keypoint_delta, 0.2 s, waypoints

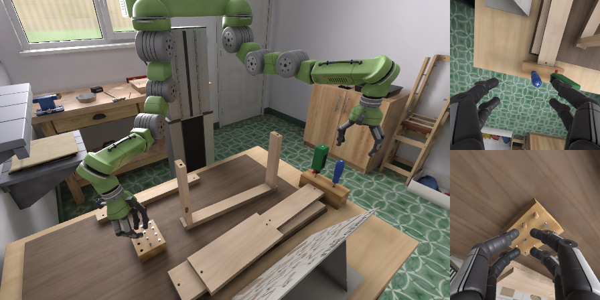R -291 612 513, 27 96 -4, 17 0 98, 17, tips 18 -17 147, 18 16 146, -18 16 146, -18 -16 146. L 459 411 705, 1 100 0, -73 0 69, 89, tips 18 52 147, 18 -52 147, -18 -52 147, -18 52 147. Base. Camera 700, -1 52 86, 100 1 0

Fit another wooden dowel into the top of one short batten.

R500509500499499496500499505t500500500i500500500m500500500r500500500 L500500500497500503503500497t500500500i500500500m500500500r500500500 B500500500
